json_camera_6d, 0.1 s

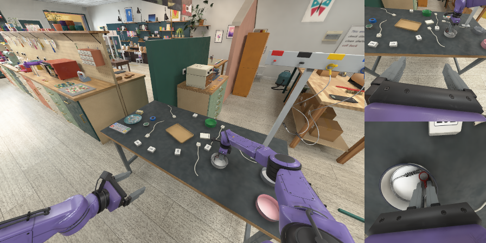R 283 261 883, 0 80 60, 46 -53 72, 12. L -207 263 524, 49 1 87, 78 44 -44, 94. Base. Camera 753, 0 -81 -59
{"right": {"position": [0.283, 0.261, 0.883], "rotation": [-0.889, -0.277, 0.366, 0.459, -0.528, 0.715], "gripper": 0.012}, "left": {"position": [-0.207, 0.263, 0.524], "rotation": [0.387, -0.899, -0.206, 0.783, 0.438, -0.442], "gripper": 0.094}, "base": [0.000, 0.000, 0.000]}

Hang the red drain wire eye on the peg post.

{"right": {"position": [0.283, 0.263, 0.885], "rotation": [-0.889, -0.276, 0.366, 0.458, -0.526, 0.717], "gripper": 0.000}, "left": {"position": [-0.207, 0.263, 0.525], "rotation": [0.387, -0.899, -0.205, 0.783, 0.438, -0.442], "gripper": 0.094}, "base": [0.000, 0.000, 0.000]}
